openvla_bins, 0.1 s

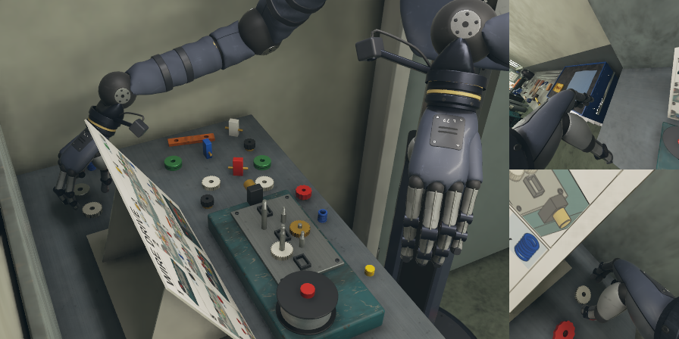R -334 50 1242, -1 78 62, -76 40 -51, 54, tips 15 13 125, 24 81 126, 6 81 125, -10 40 66, -21 39 60. L 192 58 734, 0 78 62, 26 -60 76, 96, tips 15 12 123, 21 -106 124, 4 -106 125, -13 -107 122, -28 -104 102. Camera 1739, 0 -78 -62

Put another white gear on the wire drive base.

128 129 130 128 128 128 133 128 129 128 128 127 128 128 127 128 128 128 128 128 128 128 128 128 128 128 128 128 255 128 128 128 128 128 128 128 128 128 128 128 128 128 128 128
